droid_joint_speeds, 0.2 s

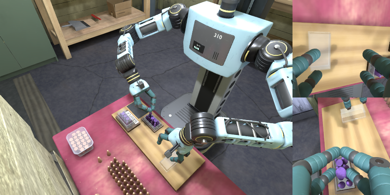R joints 60 42 -67 104 98 -59 63, 455 1 138, -2 73 -69, 97 -15 -18, 0, tips 19 -8 130, 19 6 130, -19 14 131, -19 -15 131. L joints 62 53 -64 101 85 -78 136, 507 180 111, 12 -34 -93, 4 -94 34, 60, tips 19 38 131, 19 -38 131, -19 -38 131, -19 38 131. Torso joints 437. Base. Camera 760 349 710, -43 -52 -73, -78 63 0

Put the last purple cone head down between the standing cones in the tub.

[0.25, -0.16, -0.23, 0.06, -0.40, -0.33, 0.02, 1.00, 0.000, 0.000, 0.000, 0.000, 0.000, 0.000, 0.000, 0.000, 0.000, 0.000, 0.000, 0.000, 0.24, -0.32, -0.26, -0.25, -0.30, -0.54, 0.04, 0.47, 0.000, 0.000, 0.000, 0.000, 0.000, 0.000, 0.000, 0.000, 0.000, 0.000, 0.000, 0.000, 0.000, 0.000, 0.000, 0.00]
